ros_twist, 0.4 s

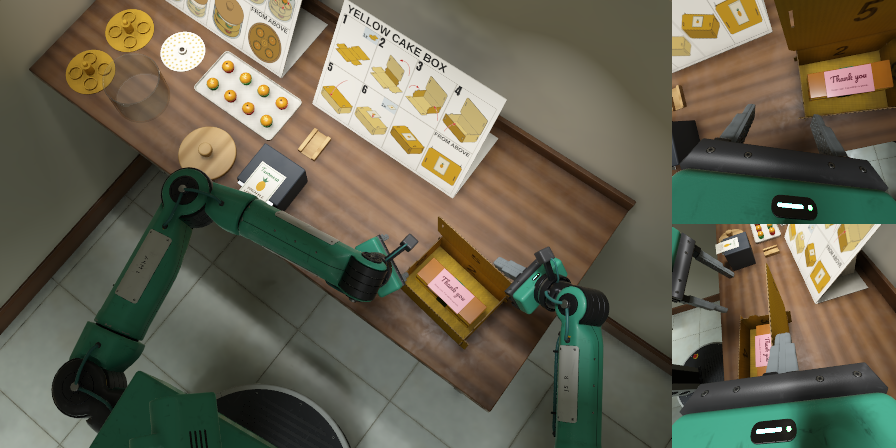R 668 -314 216, 22 74 -64, 96 -29 0, 0. L 592 -111 162, 50 -5 -86, -53 -81 -26, 78. Base. Camera 201 -279 1670, 25 19 -95, 49 -87 -5

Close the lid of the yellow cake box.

right_twist: {linear: {x: -0.144, y: 0.051, z: -0.068}, angular: {x: -0.01, y: 0.01, z: 0.00}}
right_gripper: {position: 0.000}
left_twist: {linear: {x: -0.027, y: 0.235, z: 0.029}, angular: {x: 0.36, y: -0.21, z: -0.47}}
left_gripper: {position: 0.066}
cmd_vel: {linear: {x: 0.000, y: 0.000}, angular: {z: 0.000}}
